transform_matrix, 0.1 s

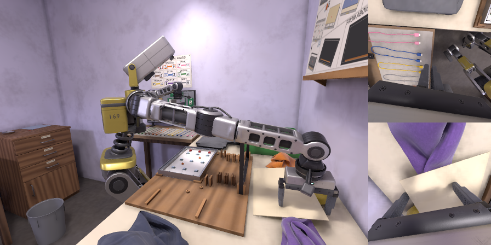R 462 -625 32, 14 15 -98, -75 66 -1, 109. L 350 270 194, 0 1 -100, -78 -63 0, 7. Base. Camera -22 -971 401, 31 93 -20, 95 -32 -4
right matrix: -0.643 -0.753 0.141 0.462 -0.738 0.658 0.150 -0.625 -0.206 -0.008 -0.979 0.032; gripper: 0.109
left matrix: 0.632 -0.775 -0.001 0.350 -0.775 -0.632 0.006 0.270 -0.005 -0.003 -1.000 0.194; gripper: 0.007
base: 0.000 0.000 0.000

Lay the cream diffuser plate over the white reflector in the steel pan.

right matrix: -0.643 -0.753 0.140 0.461 -0.738 0.658 0.149 -0.625 -0.205 -0.008 -0.979 0.031; gripper: 0.110
left matrix: 0.632 -0.775 -0.001 0.350 -0.775 -0.632 0.005 0.270 -0.005 -0.002 -1.000 0.194; gripper: 0.009
